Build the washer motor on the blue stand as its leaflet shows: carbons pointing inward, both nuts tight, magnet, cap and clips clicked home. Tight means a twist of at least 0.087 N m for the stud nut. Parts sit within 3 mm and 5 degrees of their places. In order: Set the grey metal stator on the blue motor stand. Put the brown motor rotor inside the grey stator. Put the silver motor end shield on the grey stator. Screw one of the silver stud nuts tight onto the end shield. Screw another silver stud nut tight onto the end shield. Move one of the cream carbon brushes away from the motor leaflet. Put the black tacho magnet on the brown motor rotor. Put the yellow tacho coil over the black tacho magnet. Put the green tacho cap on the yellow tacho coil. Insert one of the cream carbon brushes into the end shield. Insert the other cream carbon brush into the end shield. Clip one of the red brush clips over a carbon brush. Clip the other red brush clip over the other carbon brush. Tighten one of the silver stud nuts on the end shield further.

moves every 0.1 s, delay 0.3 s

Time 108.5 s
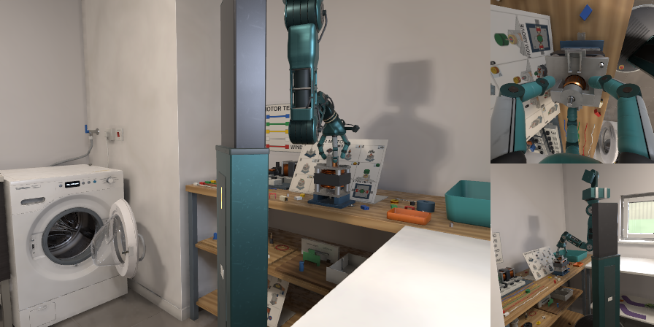C506 R591525567508599514406512469065t500459652i535520652m464521653e546498499

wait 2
R500487500t500503500i497498500m503498500
R500473500t500509500i492496500m508495500
R501459501t500511500i490494500m510494500
R503455498498501501500t500511500i490494500m511494500
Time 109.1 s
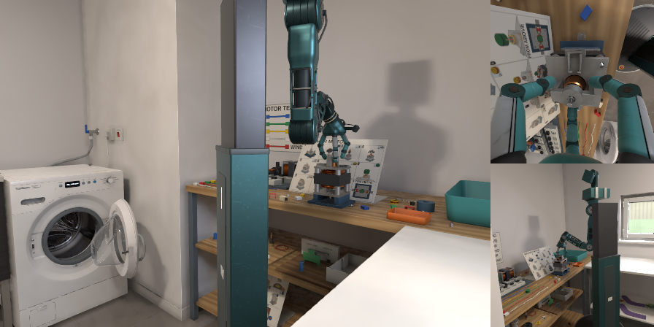C506 R591525567508599514406512469062t500461652i534519652m466520653e546498499

R510468486493506504500t500511500i490494500m511494500
R517490471488510508500t500503500i496498499m504498499
R520515461485512511500t500511496i486492494m514492493
R519532457485513512500t500503500i497498500m503498500
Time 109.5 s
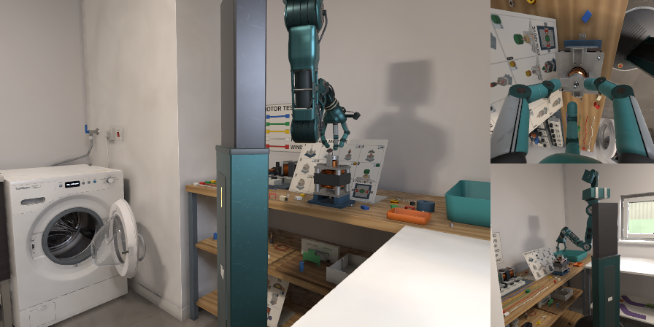C506 R591510567508599514406512469041t500472652i525514652m475514653e550497507

R520541456486514511500t500507498i493496497m508495497
R522541457488515510500t500512495i485491492m515491492
R526540458490514509500t500499501i501501501m499501501
R529539459493514507500t500504499i495497498m505497498
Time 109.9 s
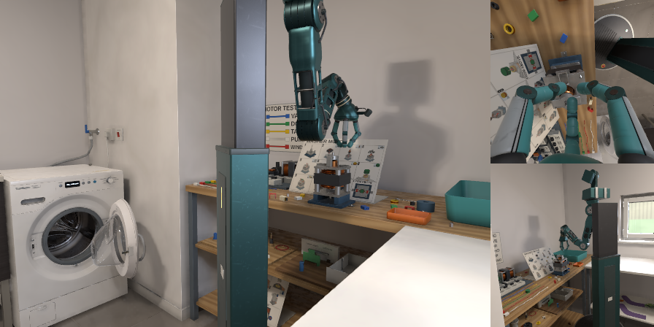C506 R598514553495600495401494484017t500482650i514508649m486508649e555496509

R532537459496514505500t500492505i510505506m490506506
R534535459497513503500
R536533459499512500500t500495502
R537532459501512498500
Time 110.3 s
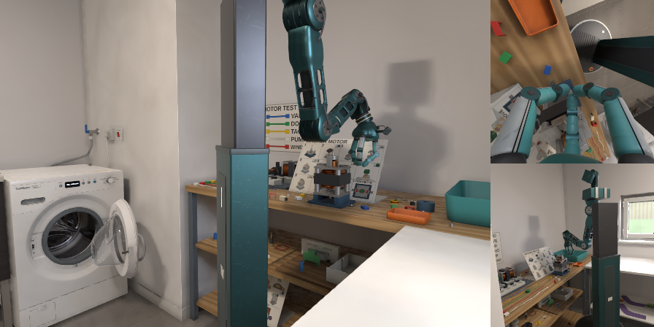C506 R608530535479596483402479507008t500485650i510506649m490506649e558496505

R540528460502511496500
R544523460503510494500
R548517462504509490500
R551511463504508487500
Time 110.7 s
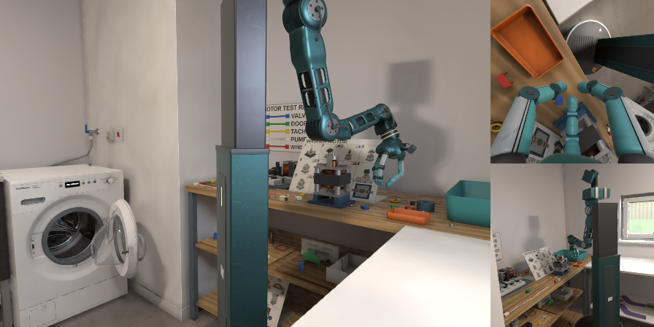C506 R623545518472595487406476525021t500481652i516509652m484509652e563495502

R552506464503507486500
R551505464503506485500
R543510468502505487500
R533515474501503489500
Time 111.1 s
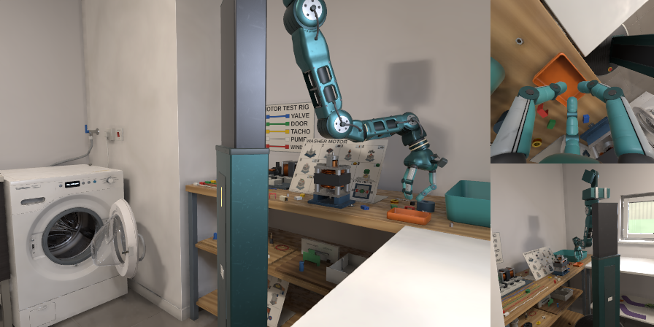C506 R642553502481598495408484537022t500481652i517510653m484510652e572493498

R519519484501502493500
R508519495
R502512501
R501504502499499498500
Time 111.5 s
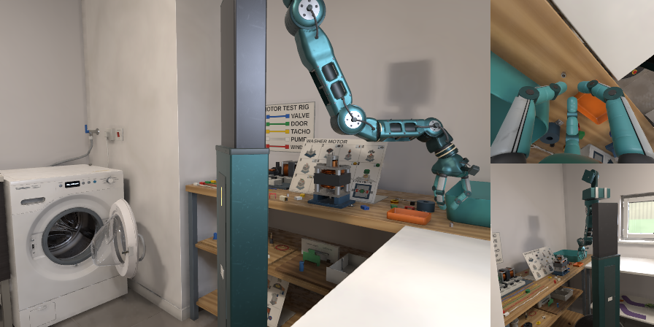C506 R660557489496600500410497543022t500481652i517510653m484510652e580490494

hold
hold
hold
hold
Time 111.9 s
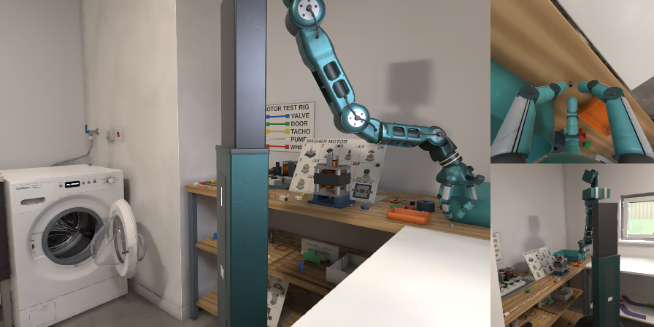C506 R662563487499600500410499544022t500481652i517510653m484510652e582489493

hold
R501503502
R502506504
R503509504
R502511502
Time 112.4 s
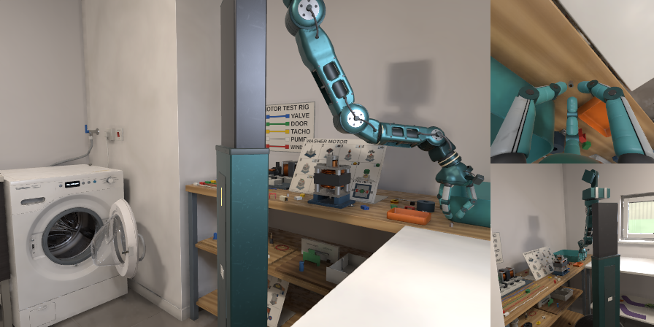C506 R662563487500600500410500543022t500481652i517510653m484510652e582489493

R500512500
R500512499
R500509499
R500505500
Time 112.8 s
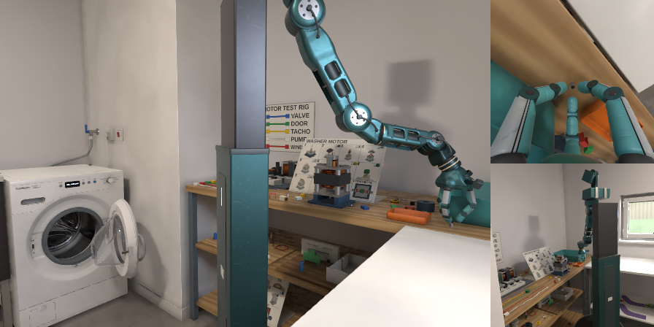C506 R662567489500600500410500543022t500481652i517510653m484510652e584488494

hold
R500501501
hold
hold
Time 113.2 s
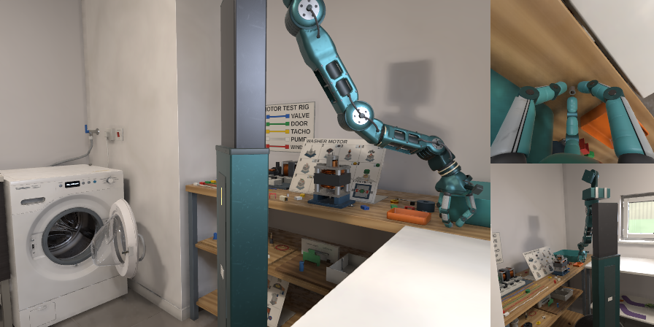C506 R662570488500600500410500543022t500481652i517510653m484510652e585487494

Rt500502500i497498500m502499500
Rt500504500i495497500m504497500
Rt500504500
Rt500504500i495497500m505497500
Rt500504501i495497500m505497500
Rt500504501i495497500m505497500
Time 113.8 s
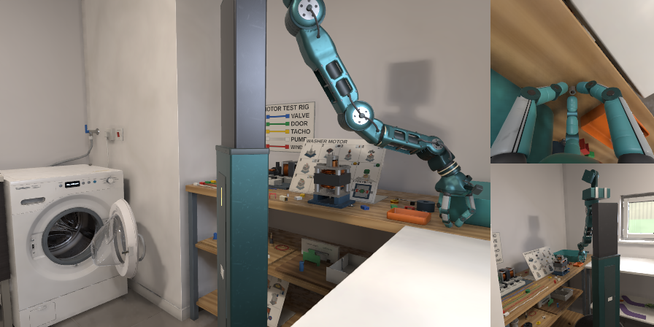C506 R662570489500600500410500543016t500484652i514508653m486508653e586487494

Rt500505500i495497500m505497500
Rt500503498i496498497m504498497
Rt500506496i492495494m508495494
hold
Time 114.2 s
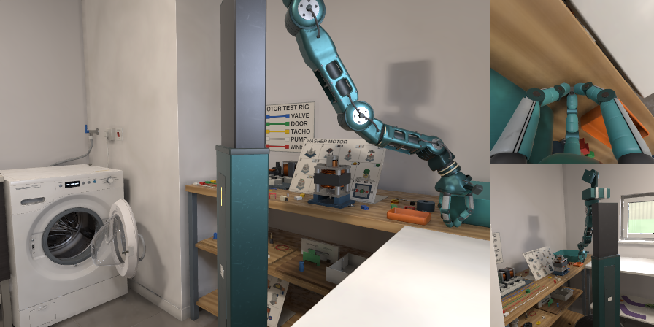C506 R662570489500600500410500543008t500487653i510506654m490506653e585487494

Rt500505497i493496496m507496496
hold
hold
R500497500e500496499
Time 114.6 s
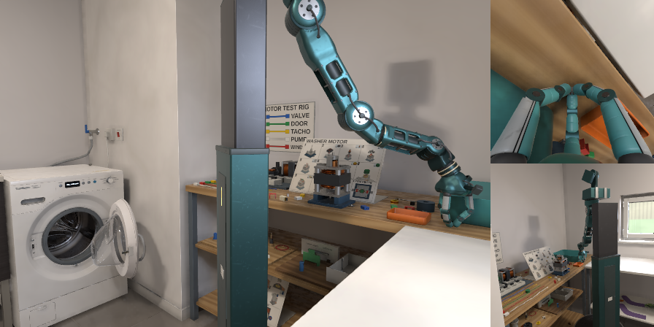C506 R662570489500600500410500543006t500488652i509505652m490506652e585487494

R500491500e500490499
R500484500e500483500
R500481500e500480500
R500484500e500483500
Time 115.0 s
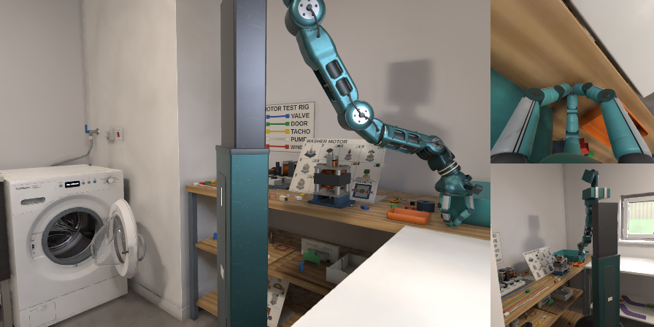C506 R662569489500600500410500543006t500488652i509505652m490506652e585487494

Re500492500
hold
hold
R500489499
